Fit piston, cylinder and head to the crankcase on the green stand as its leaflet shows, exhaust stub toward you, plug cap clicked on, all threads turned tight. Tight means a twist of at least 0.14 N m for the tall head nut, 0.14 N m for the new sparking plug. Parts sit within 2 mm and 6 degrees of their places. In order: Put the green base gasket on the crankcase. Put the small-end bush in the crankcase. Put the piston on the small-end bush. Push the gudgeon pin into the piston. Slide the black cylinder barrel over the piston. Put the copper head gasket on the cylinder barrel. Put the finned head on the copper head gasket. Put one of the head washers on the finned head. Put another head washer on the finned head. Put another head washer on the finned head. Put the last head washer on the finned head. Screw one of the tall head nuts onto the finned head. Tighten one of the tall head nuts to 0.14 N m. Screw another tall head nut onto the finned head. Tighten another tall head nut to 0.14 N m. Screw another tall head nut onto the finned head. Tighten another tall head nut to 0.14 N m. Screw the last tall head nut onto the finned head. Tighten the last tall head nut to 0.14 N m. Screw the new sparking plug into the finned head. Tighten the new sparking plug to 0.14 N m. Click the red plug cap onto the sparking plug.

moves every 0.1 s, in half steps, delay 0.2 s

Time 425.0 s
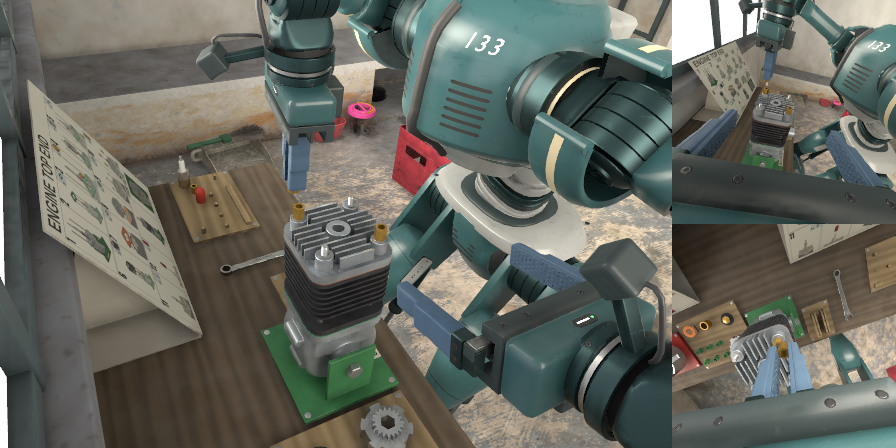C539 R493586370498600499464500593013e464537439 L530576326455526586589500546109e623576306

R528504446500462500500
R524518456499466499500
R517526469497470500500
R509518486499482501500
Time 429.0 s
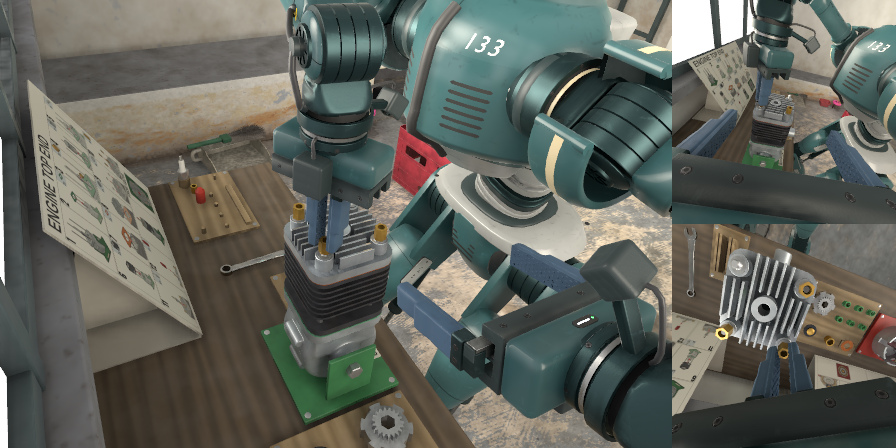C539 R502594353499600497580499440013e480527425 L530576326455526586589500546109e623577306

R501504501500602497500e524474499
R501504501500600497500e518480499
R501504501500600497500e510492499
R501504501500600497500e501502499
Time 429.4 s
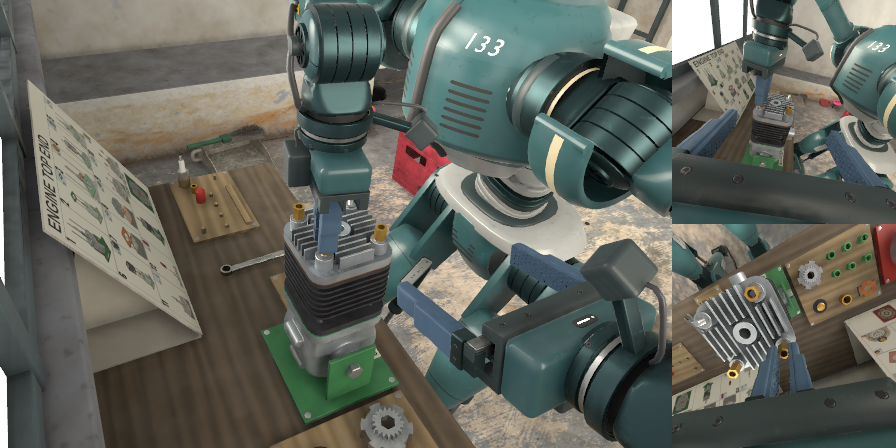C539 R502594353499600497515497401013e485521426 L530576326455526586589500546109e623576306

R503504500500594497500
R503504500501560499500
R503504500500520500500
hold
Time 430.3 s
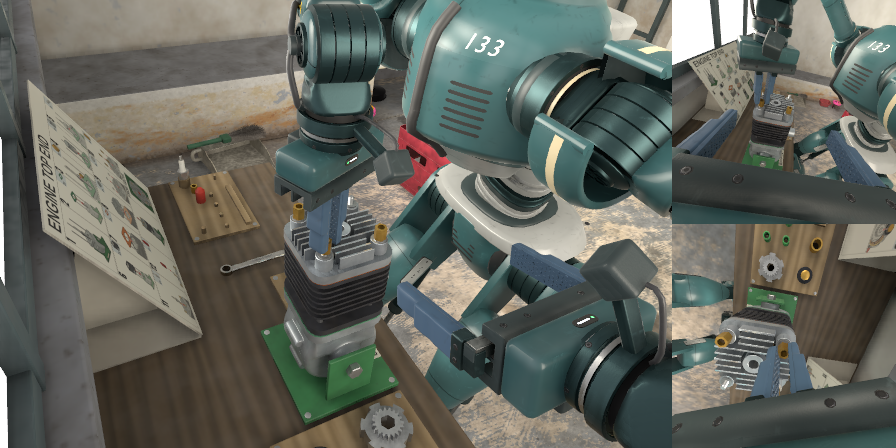C539 R502594353499600497437497423013e487519426 L530576326455526586589500546109e623577306

hold
R500498500500492500500
R500500500500454500500
R500500500501414501500
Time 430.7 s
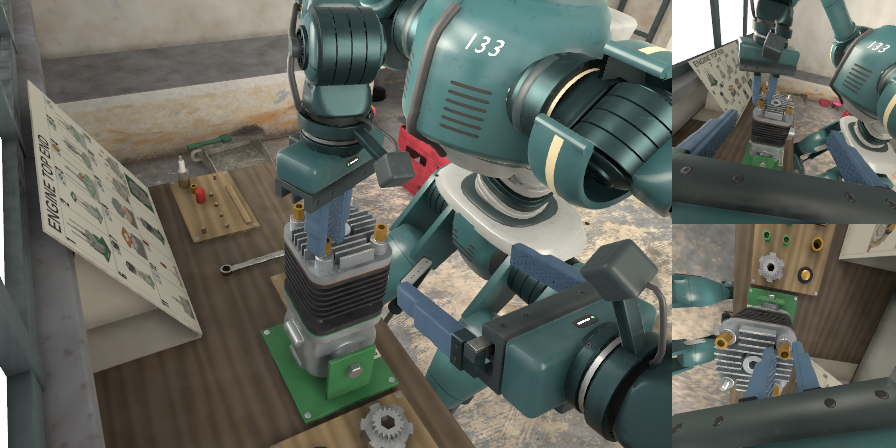C539 R502594353499600497437497423022e487519425 L530576326455526586589500546109e623577306

R500500500501398501500e476526499
R500500500499396501500
R500502500499396501500
R500502500501394501500e483524497
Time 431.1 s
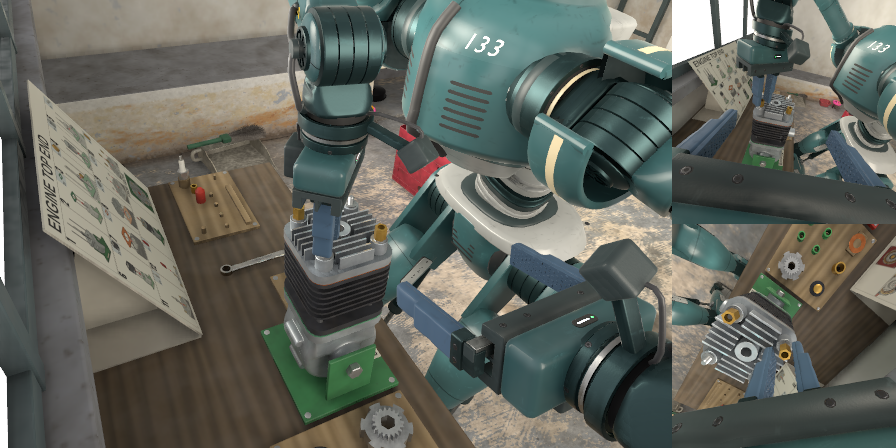C539 R502594353500600497486497401022e482524425 L529576326455526586589500546109e623577306

R499502499501394501500
R500500500500396503500
R500500500500396503500e487522499
R500500500500396503500
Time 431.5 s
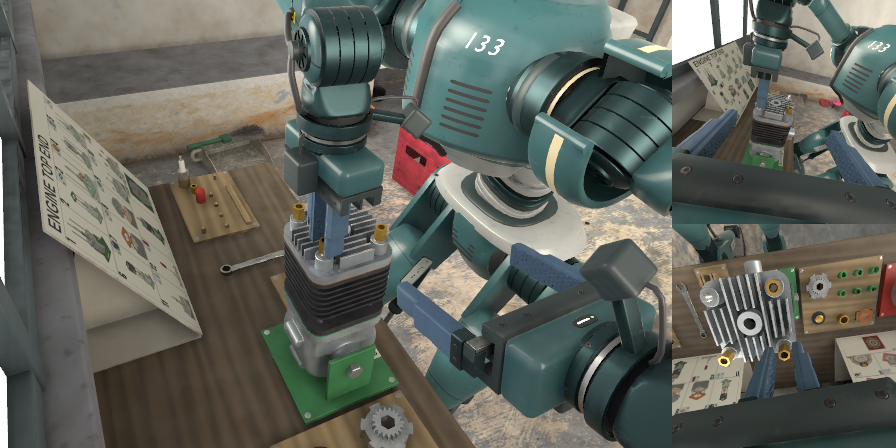C539 R502594353500600497562498421022e478529425 L530576326455526586589500546109e623576306

R500502500500396503500
R500502500501394501500e492520497
R501500499501394501500
R501500499500394503500
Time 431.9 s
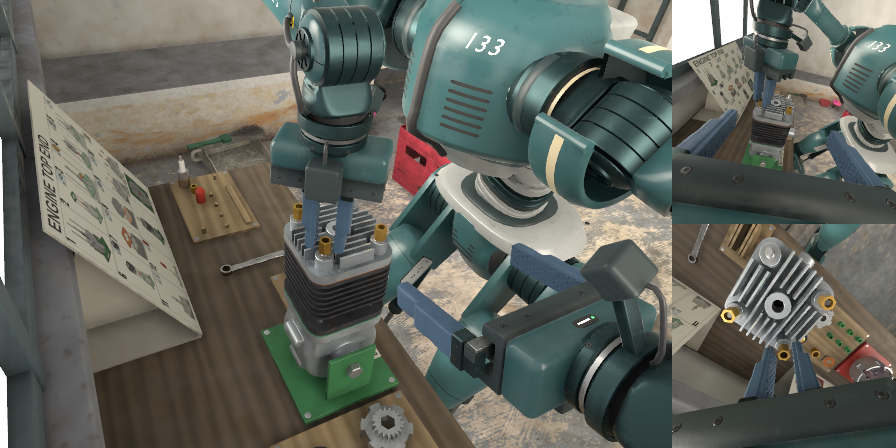C539 R502595353499600497599500489022e475535425 L530576326455526586589500546109e623576306

R500502500500394503500e494518497
R499502501500396503500
R500500500500396503500
R500500500500396503500e496516496
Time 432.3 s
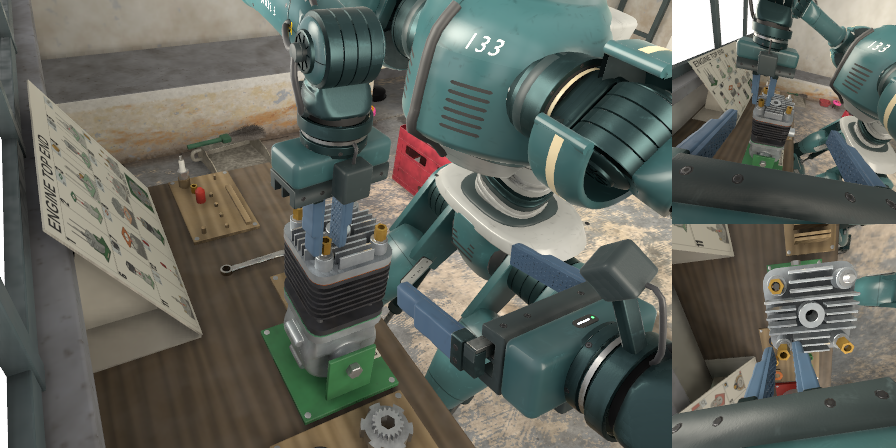C539 R502595353500600497576502565022e473539424 L530576326455526586589500546109e623577306

R500502500501394501500
R500502500501394501500e497514497
R500502500500394503500
R500500500500396503500
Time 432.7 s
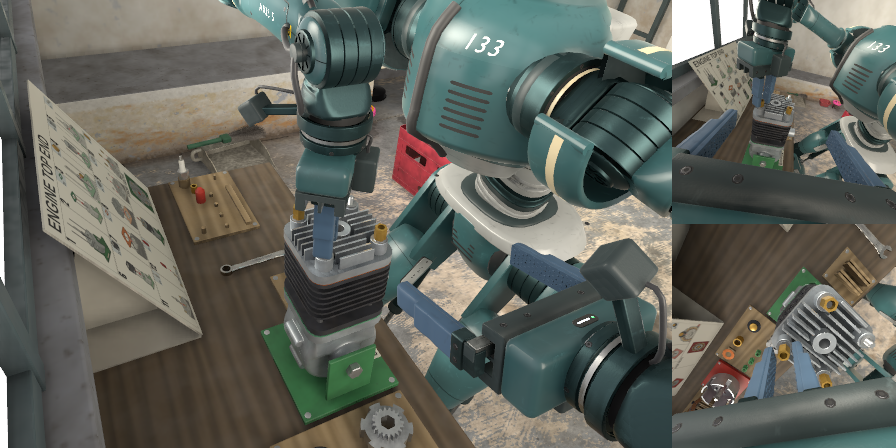C539 R502595353500600497507503600022e472543424 L530576326455526586589500546109e623577306

R500500500500396503500e497512497
R501502499500396503500
R501500501500396503500
R500500500501402501500e500508497
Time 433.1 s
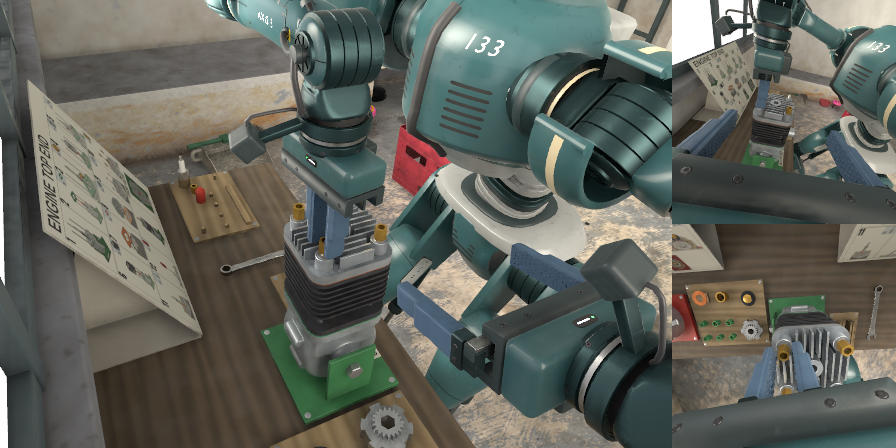C539 R502595353500600497432502574022e471547423 L530576326455526586589500546109e623577306

R500500500501438501500
R500500500
hold
hold
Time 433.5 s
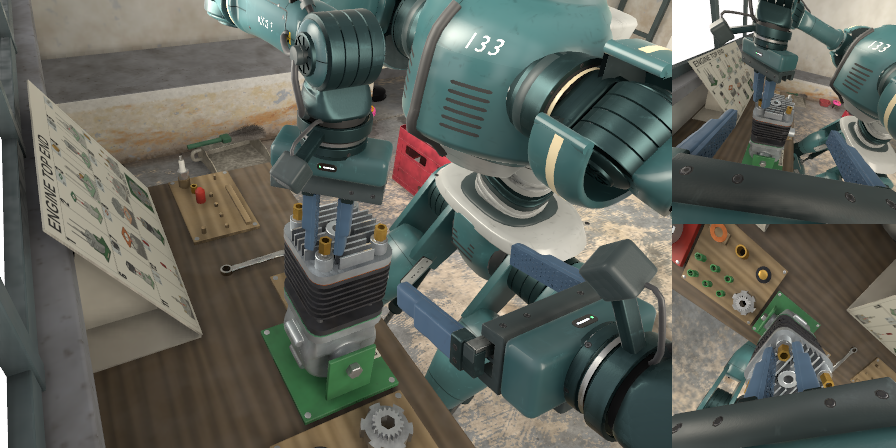C539 R502595353499600497401500517022e471548423 L530576326455526586589500546109e623576306

R500500500500500500487
hold
hold
hold
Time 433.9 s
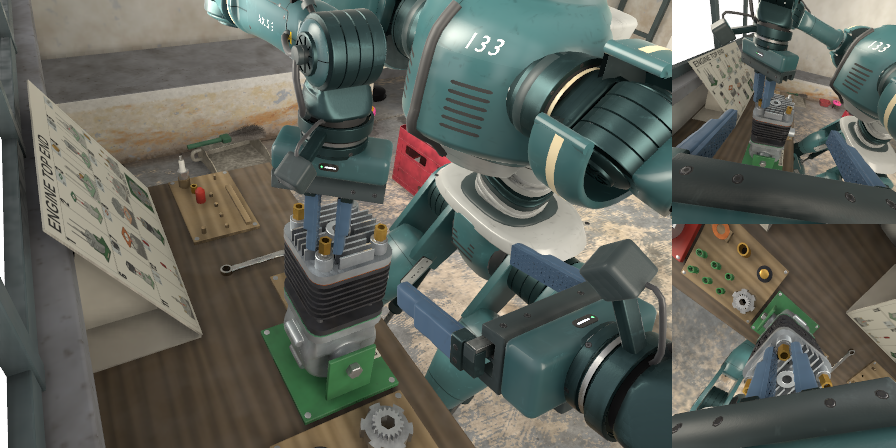C539 R502595353499600497401500516015e471548423 L530576326455526586589500546109e623576306

R500500500500524500500
R500500500499568499500
R500500500499598499500e503488500
R500500500500606497500
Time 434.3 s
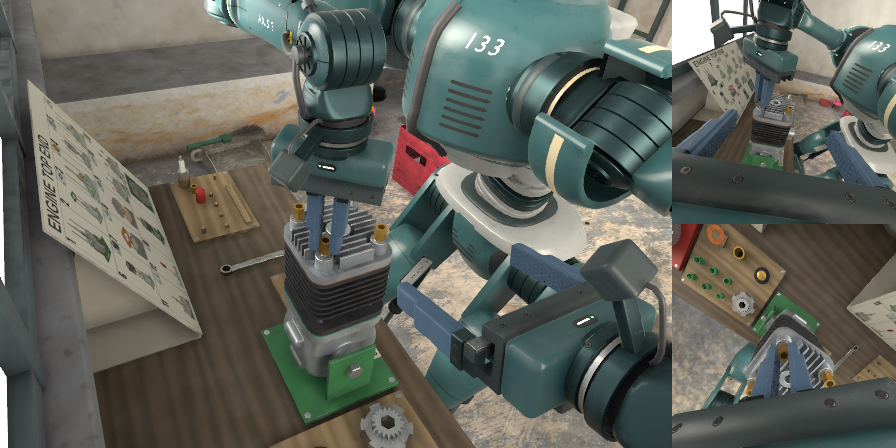C539 R502595353499600497405500530013e471548423 L530576326455526586589500546109e623576306

R500500500499608496500e501484504
R500500500497606497500
R500500500499606499500
R500500500500608497500e503486503
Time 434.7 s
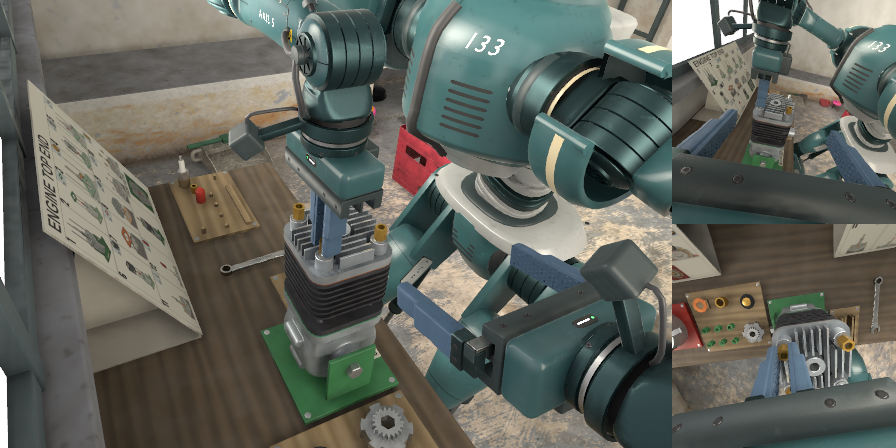C539 R502595353499600497456502590013e471545423 L530576326455526586589500546109e623576306

R500500500499606496500
R500500500497606497500
R500500500499606499500e504480507
R500500500499608499500
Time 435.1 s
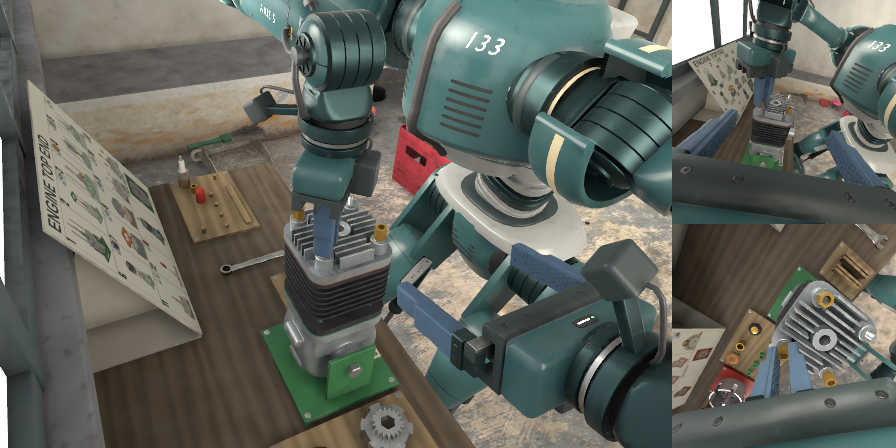C539 R502595353500600497535503594013e472543424 L530576326455526586589500546109e623576306

R500500500499608499500e507480504
R500500500499606499500
R500500500497606497500e507478504
R501500501497608497500
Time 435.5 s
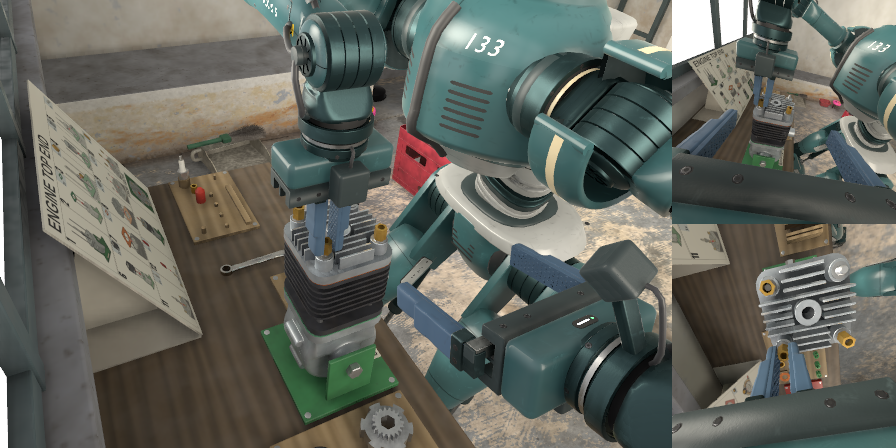C539 R502595353499600497592502538013e474538424 L530576326455526586589500546109e623577306

R501500501500606497500
R501500501500606497500e513476501
R501500501500606497500
R501500501500606497500
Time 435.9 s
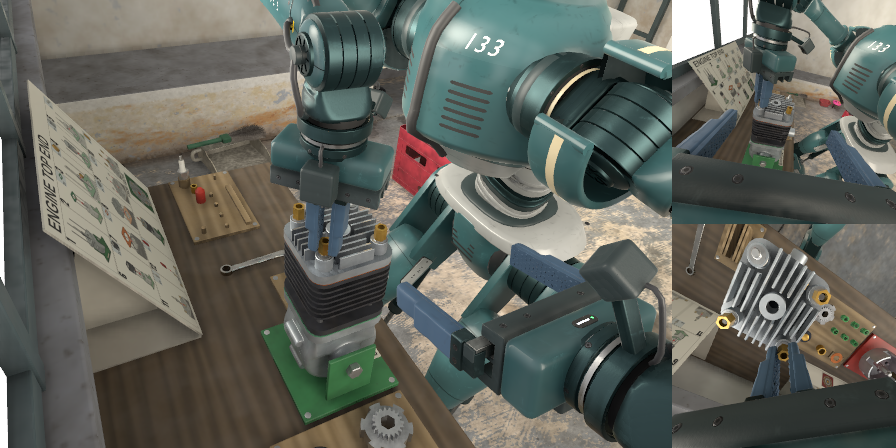C539 R502595353499600497591499459013e475534425 L529576326455526586589500546109e623577306

R501500501500606497500e514476503
R501500501499606496500
R501500501499606499500e520472503
R503500500499606499500
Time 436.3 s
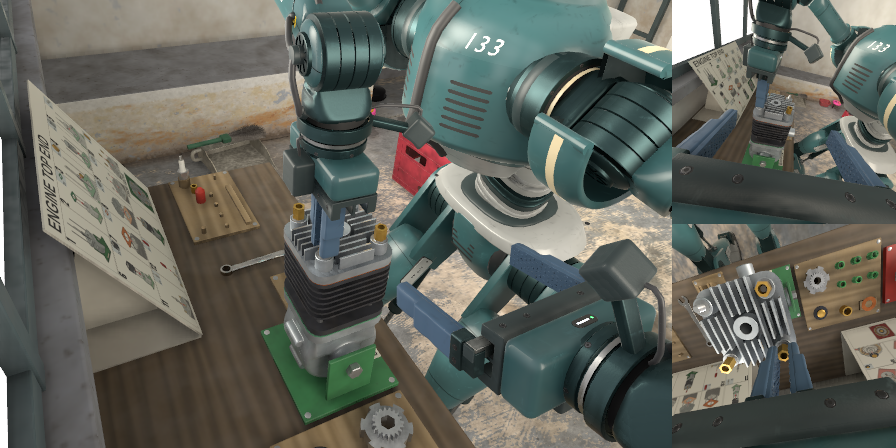C539 R502595353499600497532498405013e479529425 L530576326455526586589500546109e623577306

R503500500499608499500e524472501
R503500500499608499500
R503500500499582499500
R503500500499538499500
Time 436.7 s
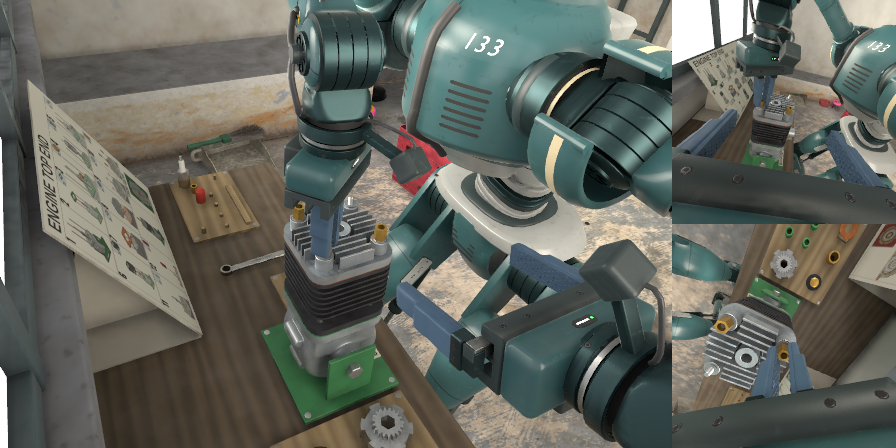C539 R502595353499600498453497412013e484523425 L529576326455526586589500546109e623577306

R501500499499508499500
hold
hold
R501500499499500499510
R503500500499500499509
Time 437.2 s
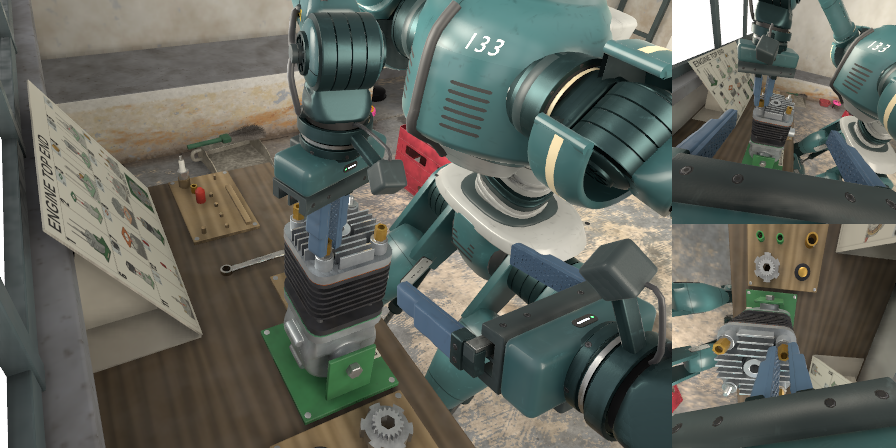C539 R502595353499600498430497428013e486521425 L530576326455526586589500546109e623577306

hold
hold
R499500499500476500500e499502501
R499500499500432500500
